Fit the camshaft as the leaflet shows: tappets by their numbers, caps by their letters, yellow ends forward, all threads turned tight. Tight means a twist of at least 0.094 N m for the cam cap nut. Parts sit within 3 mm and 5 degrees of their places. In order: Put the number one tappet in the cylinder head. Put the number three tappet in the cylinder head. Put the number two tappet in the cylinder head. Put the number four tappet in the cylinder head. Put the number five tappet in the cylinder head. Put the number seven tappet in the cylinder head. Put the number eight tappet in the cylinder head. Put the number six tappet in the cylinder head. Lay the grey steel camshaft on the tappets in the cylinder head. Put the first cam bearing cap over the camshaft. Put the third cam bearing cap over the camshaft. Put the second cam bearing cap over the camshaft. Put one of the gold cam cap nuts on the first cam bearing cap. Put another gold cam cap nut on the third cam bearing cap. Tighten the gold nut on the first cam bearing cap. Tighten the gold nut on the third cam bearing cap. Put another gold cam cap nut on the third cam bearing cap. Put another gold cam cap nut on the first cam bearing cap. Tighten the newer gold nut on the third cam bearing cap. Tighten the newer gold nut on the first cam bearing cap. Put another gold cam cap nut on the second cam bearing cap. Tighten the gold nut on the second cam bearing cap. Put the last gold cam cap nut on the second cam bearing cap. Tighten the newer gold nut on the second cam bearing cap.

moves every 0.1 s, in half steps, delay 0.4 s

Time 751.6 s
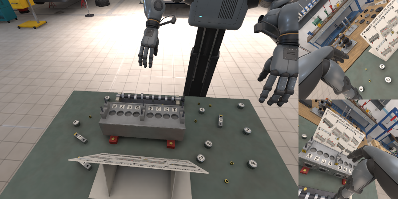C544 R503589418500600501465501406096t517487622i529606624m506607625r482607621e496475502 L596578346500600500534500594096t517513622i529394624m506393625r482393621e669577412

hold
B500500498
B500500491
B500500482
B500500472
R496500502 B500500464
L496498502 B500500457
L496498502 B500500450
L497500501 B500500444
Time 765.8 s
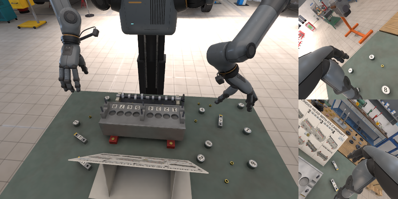C544 R429588376498600499497499400096t517487622i529606623m506607625r482607621e400475456 L584605355500600500404500526096t517513622i529394623m506393625r482393621e615514417

R492470493484436528500
R490474497482428534500
R488480500479422539500
R488488505479416543500
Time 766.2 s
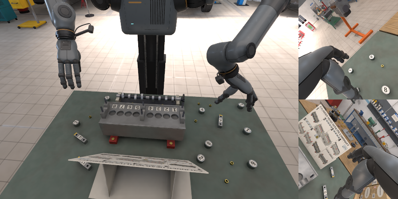C544 R428582373488599490530494405096t517487622i529606623m506607625r482607621e397477461 L584605355500600500404500526096t517513622i529394623m506393625r482393621e615514417

R488498509479412548500
R488508512477406554500
R491518511477402558500
R490528513478398561500e472548500
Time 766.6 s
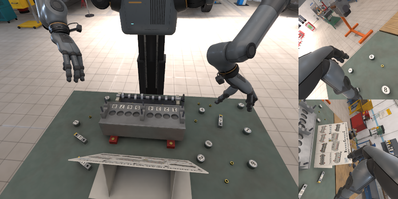C544 R425576372475590465578497437096t517487622i529606623m506607625r482607621e390483469 L584605355500600500404500526096t517513622i529394623m506393625r482393621e615514417

R490538513479394562500e469556493
R491548511482392561500e472556481
R488556512486392564500e475554471
R487560511488390563500
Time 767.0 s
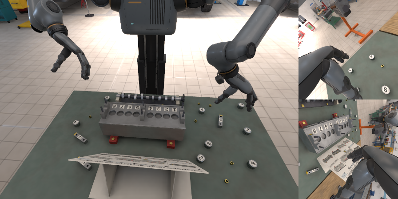C544 R423578373480571432595530503096t517487622i529606623m506607625r482607621e382494474 L584605355500600500404500526096t517513622i529394623m506393625r482393621e615514417

R484558507494390561500
R477560507500394563500e489536452
R470552503504398560500e496528449
R463544499509404559500e500522444
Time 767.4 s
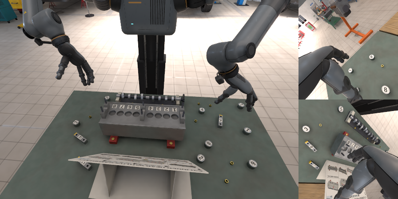C544 R423589376514559420542569559096t517487622i529606623m506607625r482607621e376506471 L584605355500600500404500526096t517513622i529394623m506393625r482393621e615514417

R456536495514412559500e502514445
R451526489515420558500e506510447
R450514487517428554500e510500452
R451504485520440549500e510500455
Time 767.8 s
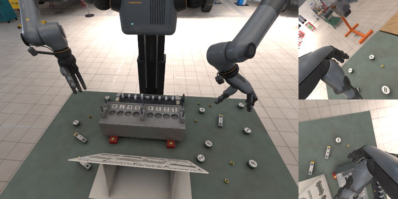C544 R418602378541573446457568559096t517487622i529606623m506607625r482607621e374513461 L584605355500600500404500526096t517513622i529394623m506393625r482393621e615514417

R452496483517450545500e511498462
R458492484516460540500e510494467
R464490486515468534500e509496473
R472490488511478525500e508496479
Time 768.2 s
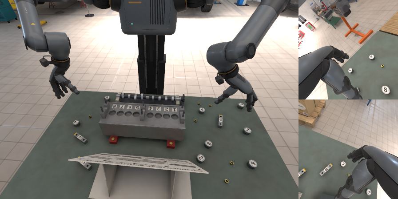C544 R405607377526595483406529519096t517487622i529606623m506607625r482607621e375515447 L584605355500600500404500526096t517513622i529394623m506393625r482393621e615514417

R482492492507486516500
R491494495504492509500
hold
hold
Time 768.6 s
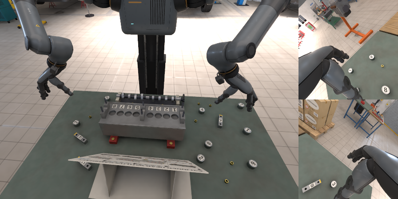C544 R396606374504600498400504496096t517487622i529606623m506607625r482607621e377514441 L584605355500600500404500526096t517513622i529394623m506393625r482393621e615514417

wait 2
Lr501513502
Lr504545493
Lr505560469
Lr503548451
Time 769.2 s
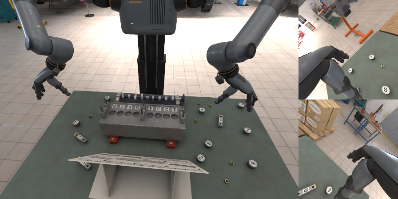C544 R395605374500600500400500492096t517487622i529606623m506607625r482607621e378514440 L584605355500600500404500526096t517513622i529394623m506393625r482393621e615514417

Lr501522455
hold
hold
Lr500500497
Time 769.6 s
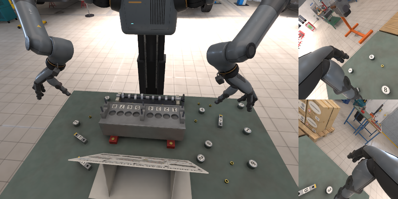C544 R395605374500600500400500492096t517487622i529606623m506607625r482607621e378514440 L584605355500600500404500526096t517513622i529394623m506393625r486438613e615514417

hold
Rr501487502
Rr503461495
Rr505440469
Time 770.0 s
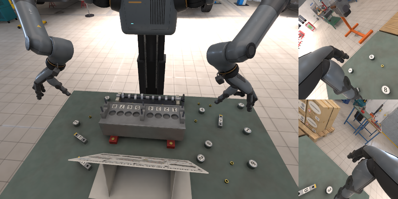C544 R395605374500600500400500492096t517487622i529606623m506607625r482607621e378514440 L584605355500600500404500526096t517513622i529394623m506393625r487460568e615514417

Rr504449451
Rr501475455
Rr500494475
Rr500500491
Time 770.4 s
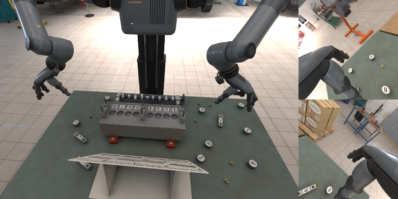C544 R395605374500600500400500492096t517487622i529606623m506607625r485578620e378514440 L584605355500600500404500526096t517513622i529394623m506393625r487460567e615514417

Rt500501500i500499500m500499500r500500496 Lt500499500i500501500m500501500
R498514503500490500500t500506502i499494501m500493500 L514510504t500494502i499506501m500507500
R497536510500476500500t500512502i499489501m500488500 L532524509t500488502i499511501m500512500
R497562517500462500500t500514501i499486501m500488500 L554544515t500486502i499514501m500512500
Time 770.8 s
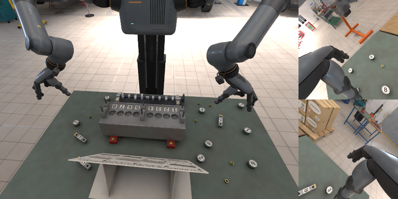C544 R395605374500600500400500492096t517487622i529606623m506607625r487540569e378514440 L584605355500600500404500526096t517513622i529394623m506393625r487460567e615514417

R498582520500450500500t500511500i499488500m500488500 L568564519t500489500i499512500m500512500
R495598520500440500500t500509499i500496500m500489500 L574580521t500491499i500504500m500511500
R495606520497436501500t500505500i500496500m500495500 L576584522t500493499i500504500m500505500
R495610520497434501500i500499500m500499500 L576586522i500504500m500504500
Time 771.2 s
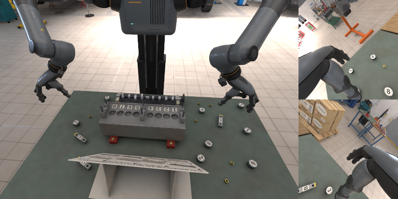C544 R394611375500600500402500480085t517496624i528597625m506598625r487540567e377515442 L588609356500600500404500527085t517504624i528403625m506402625r487460567e616515418

R495610520500434500500t500507500i500495500m500498500r500500499e500534488 L576586522t500496500r500500499
R497586517500448500500t500502500i500498500r500501500 L561572518t500499500i500501500m500501500r500500499
R498552511498468499500t500505500i500498500m500497500 L542548511i500501500m500501500r500500501
R500534507498480499500t500498500m500499500r500500501 L530534508t500501500r500500501
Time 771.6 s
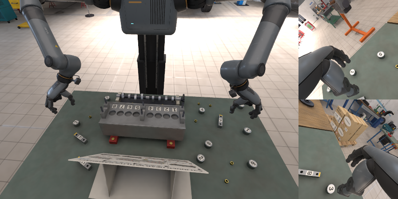C544 R393636380500600500425500434064t517506624i527588625m506587625r487540567e375522444 L607629361500600500404500526062t517492623i527413625m506413625r487460567e619520422

R500530507500484500500 L527530509
R503532507501482498500e492536525 L525532508e498508496
R501530503500482500500e484554558 L528536507e496506495
R492530505499482502500e485560568 L536544510e499524495
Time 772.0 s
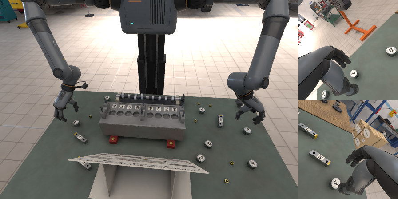C544 R393649382500600500446500416058t517511624i527585625m506585625r487541566e375526442 L617641364500600500404500526060t517491623i527415625m506415625r487460567e618524421

R491530507497480501500e493554559 L543554514e499534490
R495520504e497536536 L538554511
R498506499498496499500 L529542506
L515526502
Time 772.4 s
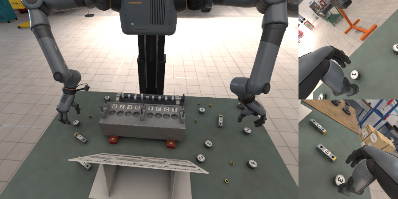C544 R393657384500600501459501409060t517508624i527585625m506585625r487540567e373537451 L625650366500600500404500526060t517491623i527415625m506415625r487460567e618529419

hold
L499498502
hold
L500500500t500497500i500502500m500502500
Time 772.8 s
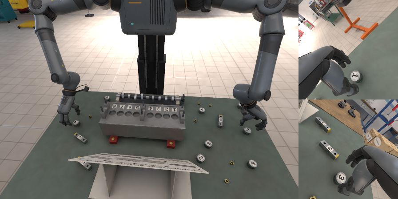C544 R392659384500600500465500406060t517508624i527585625m506585625r487540567e373541456 L631659368500600500404500526060t517491623i527415625m506415625r487460567e616535418

L504518498t500495500i500505500m500505500
L505536496t500495500m500505500
L504540498t500499500i500501500m500501500
L501534498t500493500i500503500m500503500r500500499
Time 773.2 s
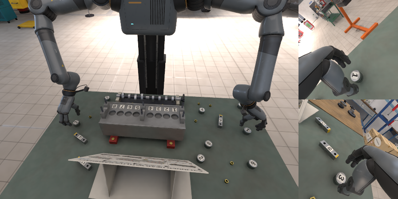C544 R392659384501600500465500406060t517508624i527585625m506585625r487540567e373541456 L631659368500600500404500526059t517491623i527415625m506415625r487460567e617535418

L500520500t500499500i500502500m500502500
Lt500496500i500503500m500503500
Lt500501500i500501500m500501500
hold
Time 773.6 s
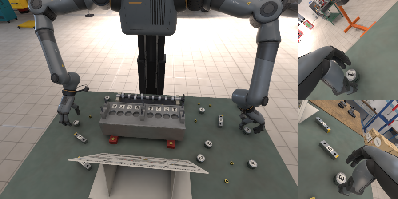C544 R392659384500600500465500406060t517508624i527585625m506585625r487540567e373541456 L632666367500600500404500526051t517487623i527419625m506419625r487460567e615540416

Lt500499500i500502500m500502500r500500501
Lt500493500i499508500m500508500
L501498498t500498500i500502500m500502500
Lt500489498i500505499m500505498r500500498
L500500500t500498500i500504500m500504500r500500499
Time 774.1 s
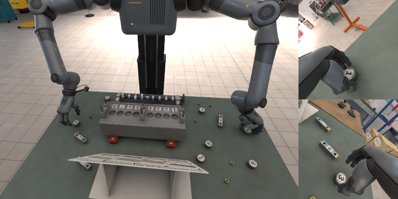C544 R392659384501600500465500406060t517508624i527585625m506585625r487540567e373541456 L632668367500600500404500526046t517484623i526422625m506422625r487460566e614542415

Lt500497500
Lt500503501i500504500m500498501r500500501
Lt500491499m500502499r500500499
Lt502479495i499507498m500508497r500500497
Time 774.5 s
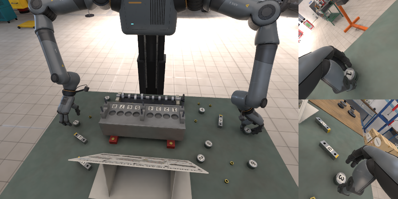C544 R392659384501600500465500406060t517508624i527585625m506585625r487540567e373541456 L632668367500600500404500526033t517477623i526428624m506428624r487460566e614542415

Li499508498m500509497
Lt502484496i499510497m500509497r500500497
Lt501487497i499510498m500509498r500500497
L498498499t501488497i499509498m500508498
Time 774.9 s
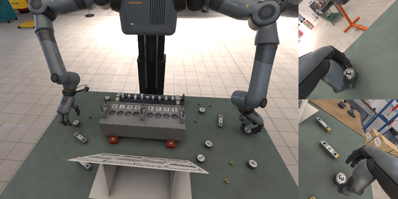C544 R392659384501600500465500406060t517508624i527585625m506585625r487540567e373541456 L632668367500600500404500526029t517476623i526431625m506429624r487460566e614542415

L493478500t501488497i499508498m500507498r500500497
L484456500500496500500t501489498i500506499
L457440502500476500500t501490498m500505499r500499497
R499500502 L427432506500456500500
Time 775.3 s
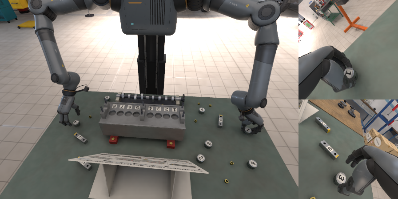C544 R392659384501600500465500406060t517508624i527585625m506585625r487540567e373541456 L632668367500600500404500526027t517475623i525431624m506430624r487460561e614542415

L407428503501444498500t501489498
L401428502501440498500t501488497m500506498r500499499
L397430504502438501500e483486474
L397432504502438501500t501490498m500505498r500499499e479488469
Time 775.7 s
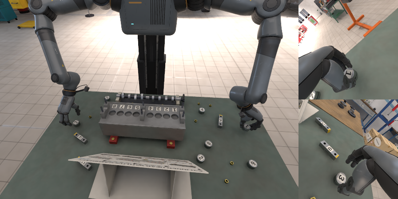C544 R392659384500600500465500406060t517508624i527585625m506585625r487540567e373541456 L623656368500600499400500509028t517476623i525432625m506430625r487459558e615535416

L397432504502438501500
L396432506502438501500
L396432503502438501500i500505499
L397432504502438501500
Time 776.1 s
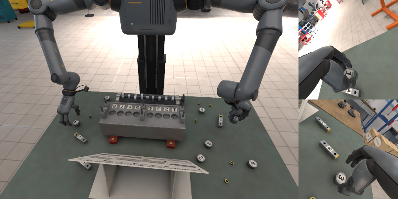C544 R392659384501600500465500406060t517508624i527585625m506585625r487540567e373541456 L604642368500600499405500470028t517475623i525431625m506430625r487458557e613532413

L397432504500438500500
L397432504500438500500
L396434503502438501500
L393438504502438501500
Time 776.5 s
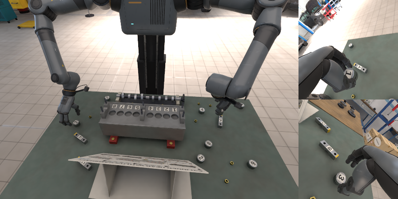C544 R392659384501600500465500406060t517508624i527585625m506585625r487540567e373541456 L581627370500600499429500430028t517476623i525432625m506431624r486458557e609531407

L389454504502442501500e471506474
L384478503501450503500e465512470
L397524504500468500500
L416568504
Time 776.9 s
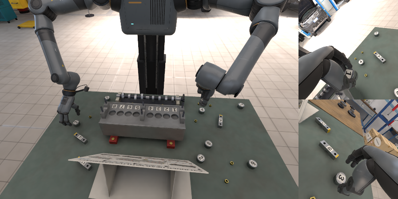C544 R392659384500600500465500406060t517508624i527585625m506585625r487540567e373541456 L559612371500600499468500405028t517476623i525432625m506431624r486458557e605531402

L445590502
L473592503
L490578501
L499556502
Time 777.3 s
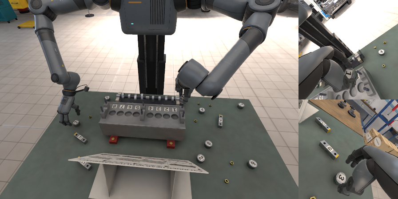C544 R392659384501600500465500406060t517508624i527585625m506585625r487540567e373541456 L536612372501600500497500400028t517476623i525432625m506431624r486458557e597534396

L499530502
L499510502499500502500
Lt502492498m500504499
L500498500t502493499i500504499m500503499
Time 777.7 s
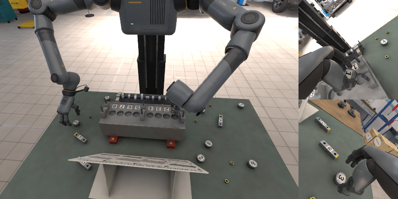C544 R392659384501600500465500406060t517508624i527585625m506585625r487540567e373541456 L530630372501600500497500400028t517476623i525432625m506431624r486458557e588545392

hold
hold
L507500497t500492498
L512504495t500491498
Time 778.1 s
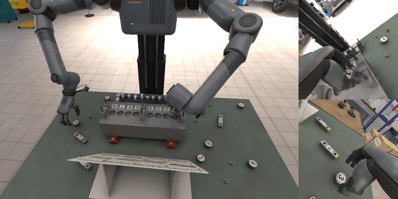C544 R392659384501600500465500406060t517508624i527585625m506585625r487540567e373541456 L530633372500600500497500400028t517476623i525432625m506431624r486458557e587547392

L508510498m500504499
L503516499i500505499
L500518500t501491498
L500518500
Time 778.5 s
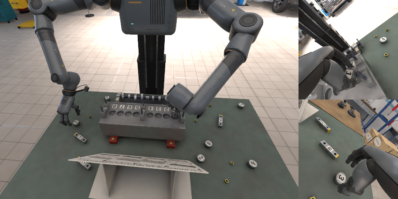C544 R392659384501600500465500406060t517508624i527585625m506585625r487540567e373541456 L531633372500600500497500400028t517476623i525431625m506430624r486458557e587547392

L500518500t501490498i500506499m500505499
L500518500t501488497m500506498
L499512502i499507498
hold
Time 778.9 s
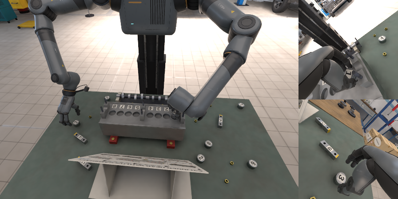C544 R392659384501600500465500406060t517508624i527585625m506585625r487540567e373541456 L532637372500600500497500400028t517476623i525431625m506430624r486458557e587549393

Li500506498
hold
R500502500t500503500i500498500m500497500 Lt501490498i500505499m500504499
R499514502t500505500i500495500m500495500e501518510 L500498500t500497500i500502500m500501500
